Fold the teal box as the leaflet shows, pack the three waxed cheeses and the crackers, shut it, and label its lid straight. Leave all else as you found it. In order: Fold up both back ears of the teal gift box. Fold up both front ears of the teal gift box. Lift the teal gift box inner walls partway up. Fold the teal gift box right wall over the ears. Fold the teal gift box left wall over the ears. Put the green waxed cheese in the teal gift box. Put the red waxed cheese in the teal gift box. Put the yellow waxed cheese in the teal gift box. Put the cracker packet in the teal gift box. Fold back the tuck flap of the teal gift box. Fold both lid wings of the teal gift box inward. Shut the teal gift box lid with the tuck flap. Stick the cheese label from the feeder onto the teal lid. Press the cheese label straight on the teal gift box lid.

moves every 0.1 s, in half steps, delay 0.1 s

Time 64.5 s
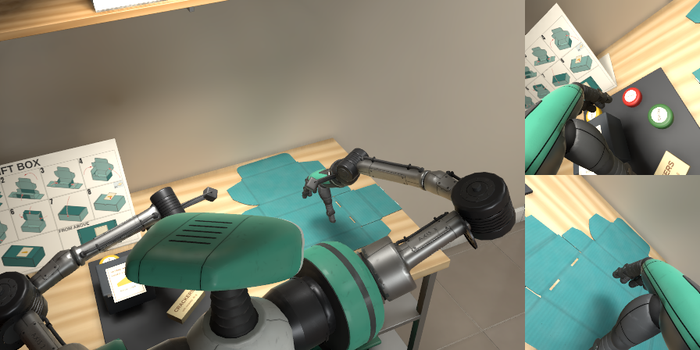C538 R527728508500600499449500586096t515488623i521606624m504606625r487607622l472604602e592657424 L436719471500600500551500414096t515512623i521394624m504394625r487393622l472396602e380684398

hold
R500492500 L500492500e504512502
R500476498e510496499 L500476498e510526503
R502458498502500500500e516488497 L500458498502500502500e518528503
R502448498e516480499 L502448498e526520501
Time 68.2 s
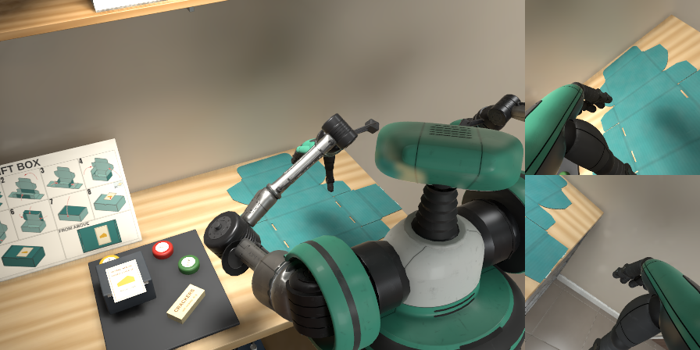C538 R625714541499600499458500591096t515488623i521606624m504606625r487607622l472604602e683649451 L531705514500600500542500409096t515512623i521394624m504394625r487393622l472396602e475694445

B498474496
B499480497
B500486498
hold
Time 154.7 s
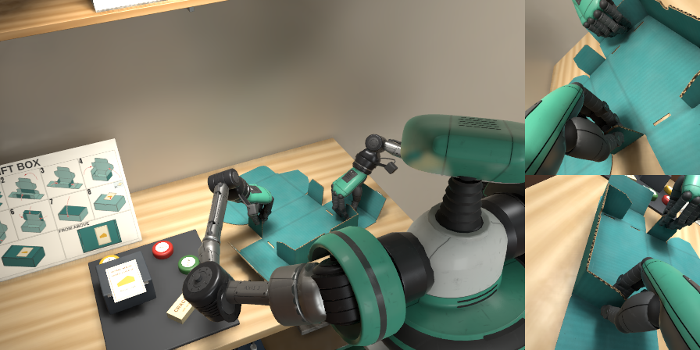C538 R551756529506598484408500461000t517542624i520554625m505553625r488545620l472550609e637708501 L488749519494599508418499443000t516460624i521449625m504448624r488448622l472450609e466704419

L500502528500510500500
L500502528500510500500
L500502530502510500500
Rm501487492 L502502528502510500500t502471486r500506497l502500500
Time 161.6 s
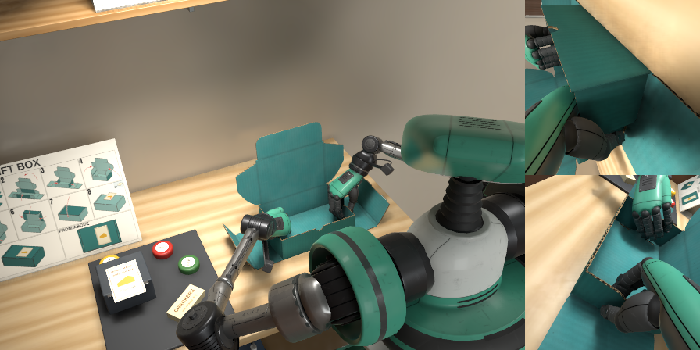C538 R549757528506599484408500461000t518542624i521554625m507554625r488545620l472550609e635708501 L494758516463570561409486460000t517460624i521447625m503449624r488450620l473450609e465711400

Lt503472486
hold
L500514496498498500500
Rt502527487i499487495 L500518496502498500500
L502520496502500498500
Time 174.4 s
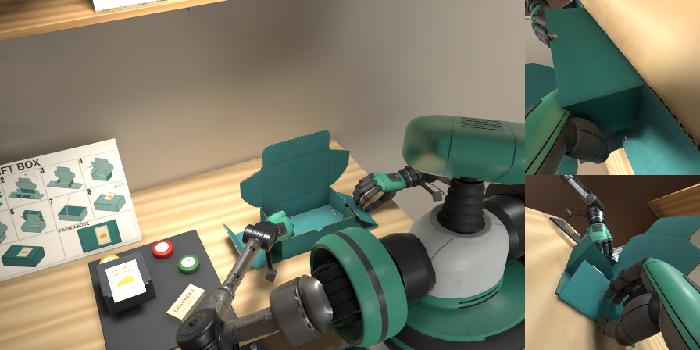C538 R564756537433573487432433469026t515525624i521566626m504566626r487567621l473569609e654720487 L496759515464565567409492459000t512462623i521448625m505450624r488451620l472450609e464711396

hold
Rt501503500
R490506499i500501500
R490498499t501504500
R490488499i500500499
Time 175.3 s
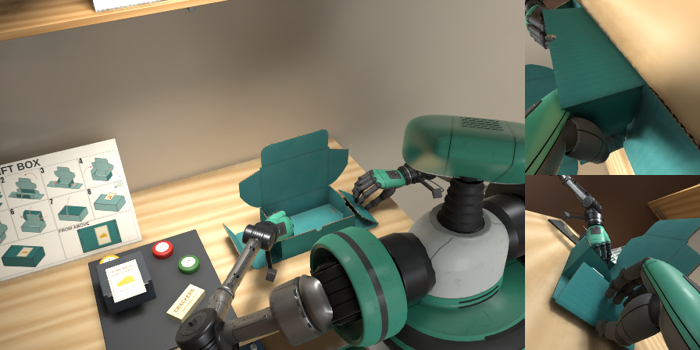C538 R563752537434574487432433469031t515521626i521567625m504566626r487567621l473569609e656719487 L496759515464564567409492459000t512462623i521448625m505450624r488451620l472450609e464711396

R469460490t501515497
R465464488t501519496
R459468486t502522496i499500500
R459474488t502519496
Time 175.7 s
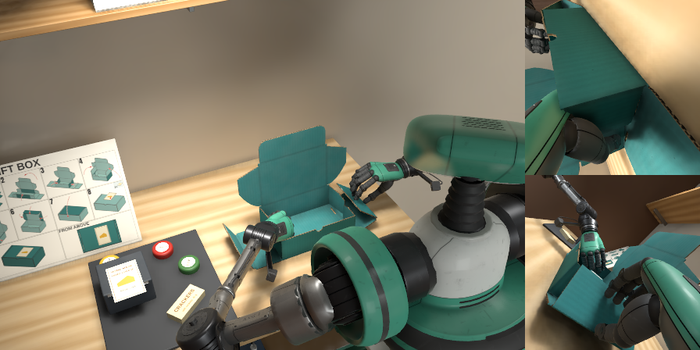C538 R560744535434574487432434469031t514520625i522567625m504566626r487567621l473569609e657717488 L496759516463564568409492459000t511462623i521448625m505450624r488451620l472450609e464711396

R471490490t502513497
R484500495t502505499i500499500
Rt502500501
R496502500t502496502
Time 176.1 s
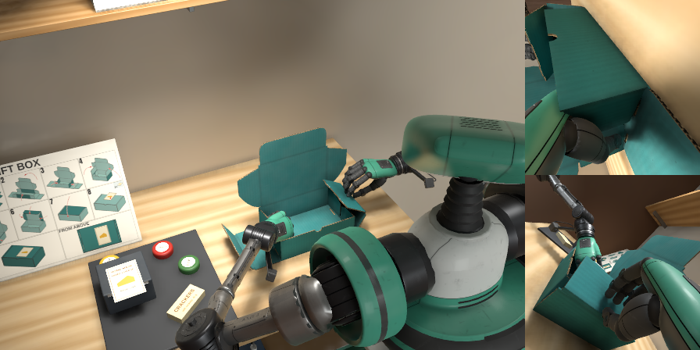C538 R555740533434574486432433469012t515539621i521567625m504566626r487567621l473569609e656717488 L496759516464564567409492459000t512462623i521448625m505450624r488451620l472450609e464711396

Rt502494502
Rt502492502
Rt502491502
R500508502t502488502i500502500m500502500r500502500l500502500
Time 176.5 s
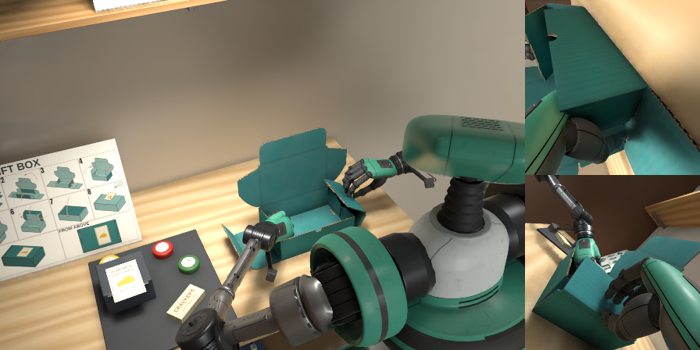C538 R555740533433573486433433469015t515536622i521566625m504566626r487567621l473569609e656717488 L496759516464564567409492459000t512462623i521448625m505450624r488451620l472450609e464711396

R516514509t503486502i500504500m500503500r500503500l500503500
R533524516t503486502i500505500l500503500
R539534520t503489501
R535538520498500500500t500497500i500503500e504500498
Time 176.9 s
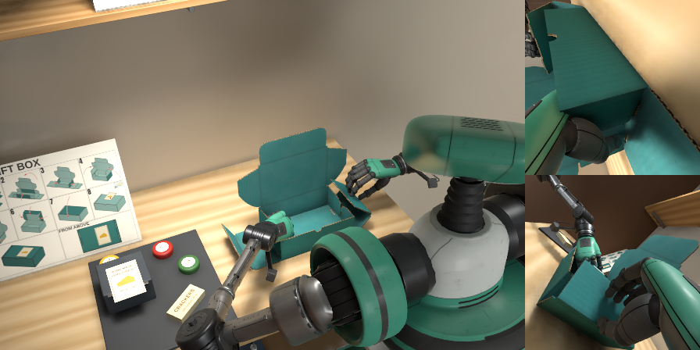C538 R559742535433573486433433469031t517523624i521569625m504569626r487569621l472571609e657717488 L496759516464564567409492459000t512462623i521448625m505450624r488451620l472450609e464711396

R523546513498500502500t498503500i500501500e496506498
R514550509496500504500t498505500e488512497
R504536504i500499500
Ri500498500
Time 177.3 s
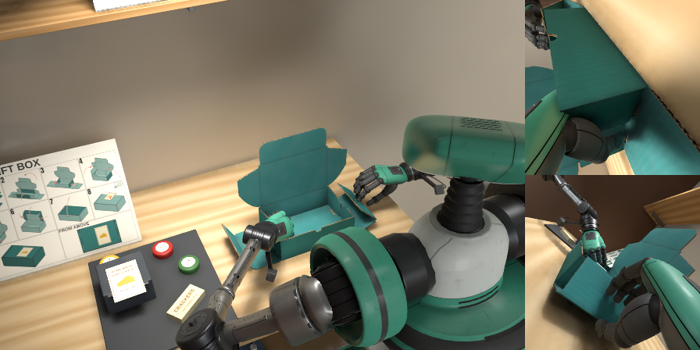C538 R564750537432572485434431470033t516522625i521572625m504569626r487570621l472572609e656719487 L496759516464564567409492459000t512462623i521448625m505450624r488451620l472450609e464711396

R496504504500500500500
Ri501497500
hold
hold
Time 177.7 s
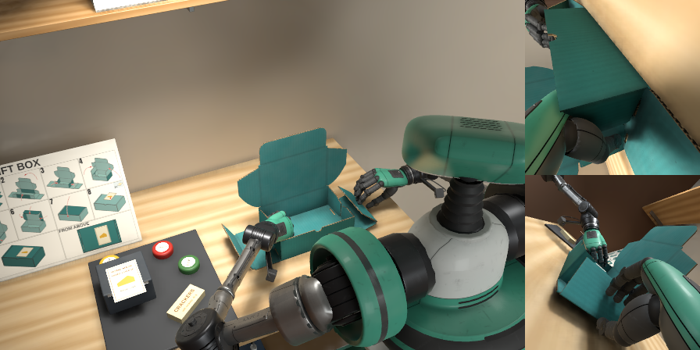C538 R565752537431571485435430471031t515524624i521571625m504569626r487570621l472572609e655719487 L496759516464564567409492459000t512462623i521448625m505450624r488451620l472450609e464712396

R498510502
R498518502
R496518502i499499500
R490512501
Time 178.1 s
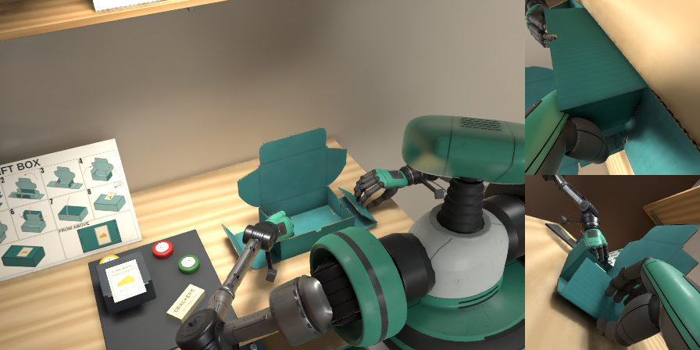C538 R565753537431571485435430471030t515524625i522569625m504569626r487570621l472572609e655720487 L496759516464564567409492459000t512462623i521448625m505450624r488451620l472450609e464711396

R488506499
R486502499i500499500
R488494499500500500500
R488488499500500502500
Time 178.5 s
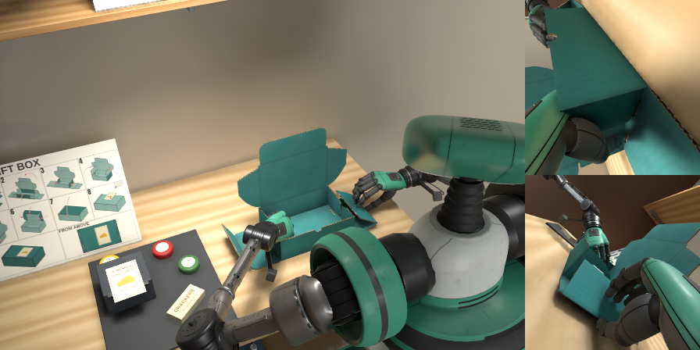C538 R563754537431571485435430471030t515523625i521568625m504569626r487570621l472572609e654720487 L496759516464564567409492459000t512462623i521448625m505450624r488451620l472450609e464711396

R488484499
R486480497498500502500i500502500
R478466495t500503499
R469456490
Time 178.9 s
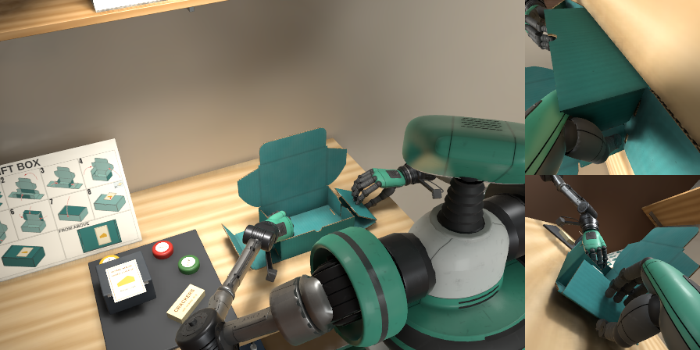C538 R562751536430570485435430471032t515522625i521569625m504569626r487570621l472572609e655720487 L496759516464564567409492459000t512462623i521448625m505450624r488451620l472450609e464711396

R457458486t500503499
R447470481t500502500e494496508
R437484480504502500500
R437498482506504498500t500502500
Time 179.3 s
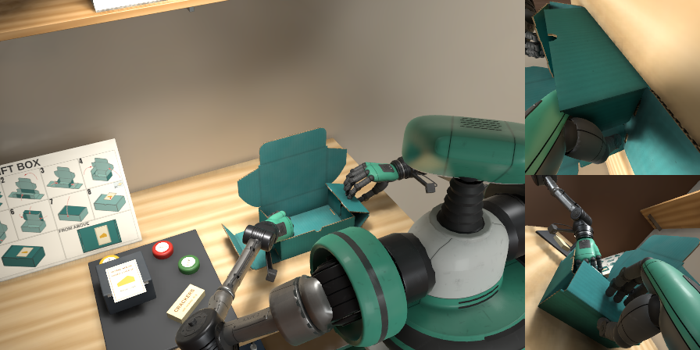C538 R555743533430570484435429471030t515524624i521570625m504569626r487570621l472572609e655719487 L496759516464564567409492459000t512462623i521448625m505450624r488451620l472450609e464711396

R457504490
Rt500502500
R496502504
hold
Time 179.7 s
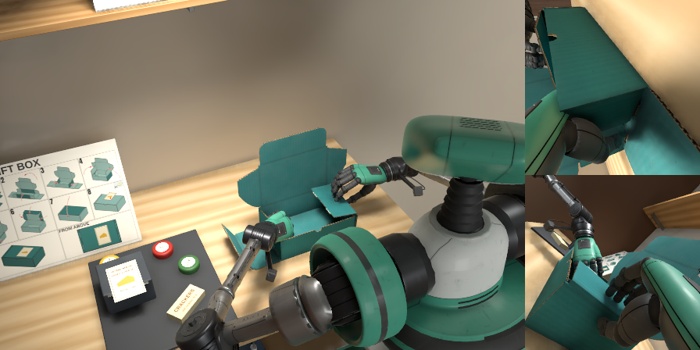C538 R547742530431571488434431470030t515525624i521570625m504569626r487570621l472572609e652720488 L496759516464564567409492459000t512462623i521448625m505450624r488451620l472450609e464711396

hold
R492506504509504488500i500499500
R488508501519506477500
R486508499524508471500
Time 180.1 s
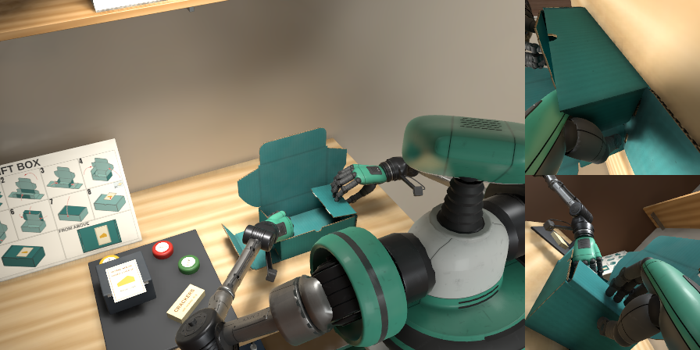C538 R546742530432573490433433470029t515525624i521570625m504569626r487570621l472572609e653720488 L496759516464564567409492459000t512462623i521448625m505450624r488451620l472450609e464711396

R488508501524508471500t499500500
R490510501524508471500
R488512501526506473500t500499500i500499500
R488514501527506476500e509470517
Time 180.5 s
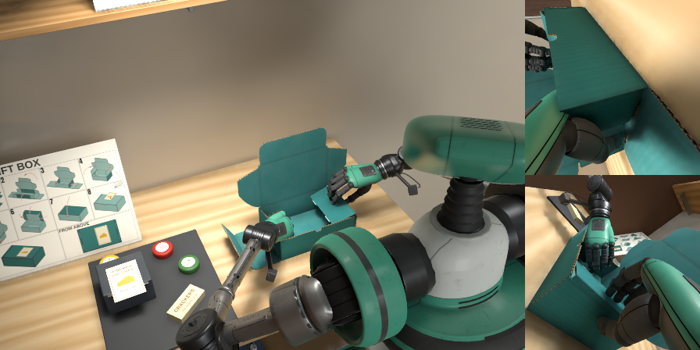C538 R545744530448585507419453464029t514525624i521570625m504569626r487570621l472572609e656714491 L496759516464564567409492459000t512462623i521448625m505450624r488451620l472450609e464711396

R490516501529506478500
R492516502531508480500
R490518501533506482500
R490520503533504484500
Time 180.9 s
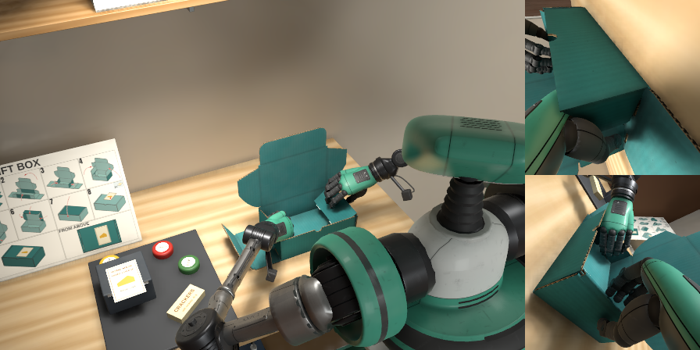C538 R544747531462589527412475460031t515524624i521570625m504569626r487570621l472572609e657709494 L496759516464564567409492459000t512462623i521448625m505450624r488451620l472450609e464711396

R492522504535504486500
R494522504537504488500
R494522506537502490500i500498500
R494522506536500494500
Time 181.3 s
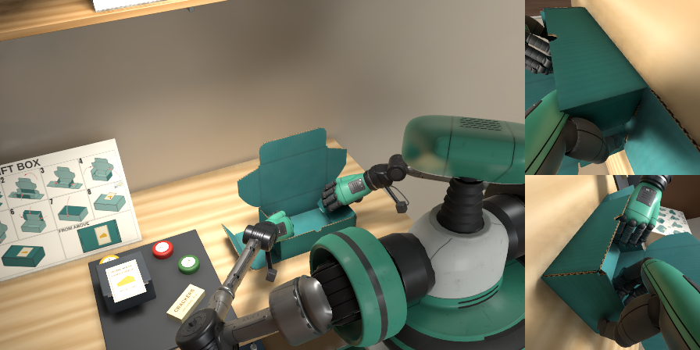C538 R543750531472582549409493459030t515524624i521570625m504569626r487570621l472572609e657709494 L496759515464564567409492459000t512462623i521448625m505450624r488451620l472450609e464711396

R494520506536500496500
R496516504524500497500
hold
hold
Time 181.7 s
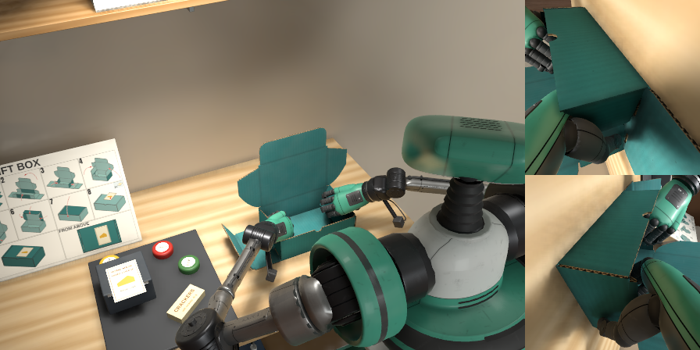C538 R542753532474570567409505459030t515524624i521570626m504569626r487570621l472572609e657712492 L496759515464564567409492459000t512462623i521448625m505450624r488451620l472450609e464711396

hold
R504504508498500502500t500505500m500494500r500495500l500495500 L496526500t507472487i499515493m500506497
R507506512498500506500i500499500 L496518500t507471486
R511508515498500506500t500504500m500494499r500495500l500495500 L498514500t506470486m500507497
